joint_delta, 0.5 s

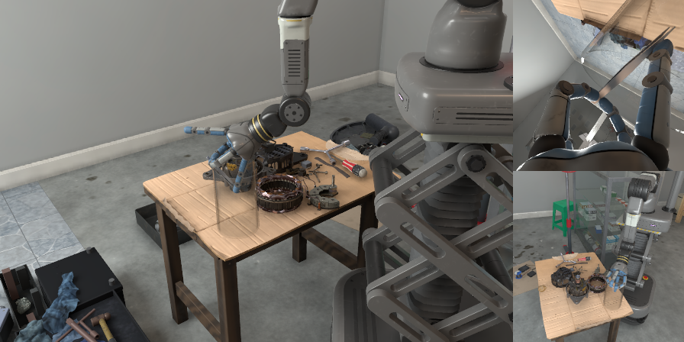R joints 0 79 102 0 -56 -90, 517 5 182, 82 1 -57, -1 100 0, 4, tips 0 -8 111, 88 0 115, 0 10 111, -87 0 116. Torso joints 186. Camera 255 933 640, 15 -88 -45, -99 -15 -3

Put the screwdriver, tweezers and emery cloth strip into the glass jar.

R499499500501501500508t500495500i501500500m500505500r500500500
